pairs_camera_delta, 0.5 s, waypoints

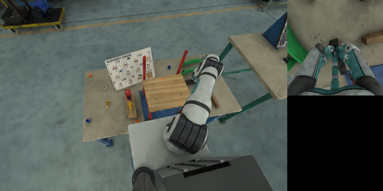R 495 -157 1178, 0 47 88, -87 43 -23, 16, tips 0 -16 146, 16 -5 147, 10 13 147, -9 13 147, -15 -5 147. Base. Head -12 62. Camera 1033, 0 -47 -88

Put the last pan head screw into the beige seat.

position x=+0 y=+0 z=+0 grip=-16 thumb thumb_x=+0 thumb_y=+4 thumb_z=+0 index index_x=-8 index_y=+3 index_z=+0 middle middle_x=-3 middle_y=-4 middle_z=+0 ring ring_x=+5 ring_y=-8 ring_z=+0 little little_x=+5 little_y=+2 little_z=+1 | head pan=+0.1 tilt=+0.0
